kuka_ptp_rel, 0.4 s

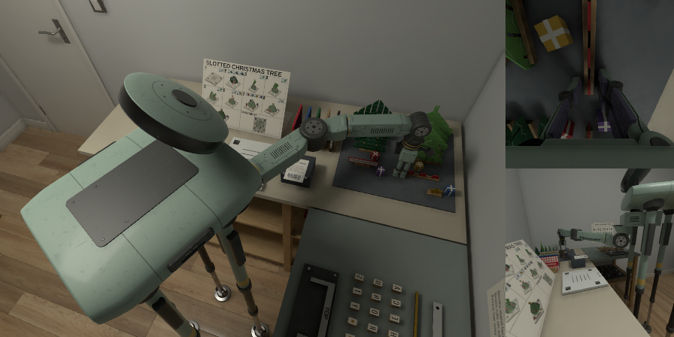R joints 4 97 96 46 81 91 15, 837 -315 26, -1 0 -100, -91 -42 1, 28. Torso joints 606. Base. Camera -105 -533 1097, 41 49 -77, 70 -71 -9

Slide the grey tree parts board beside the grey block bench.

PTP_REL {A1 0.01, A2 -0.06, A3 0.02, A4 -0.01, A5 0.02, A6 -0.05, A7 0.00}
GRIP(8.0)
